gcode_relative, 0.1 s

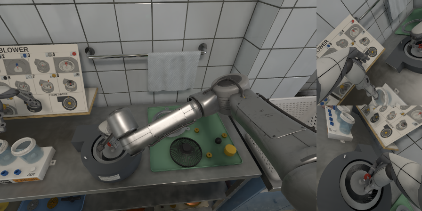R 507 163 110, -1 0 -100, 73 69 0, 8, tips 17 34 122, 18 69 124, 7 48 70, -11 46 61. L 532 439 278, 1 0 -100, -94 34 0, 104, tips 9 10 133, 25 -112 135, 6 -113 135, -11 -113 131. Base. Camera 137 -5 662, 72 -7 -69, -9 -100 0

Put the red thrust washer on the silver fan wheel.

T1 G91 G1 X-0.1 Y0.2 Z-0.4 A0.0 B0.0 C0.0 S0.0
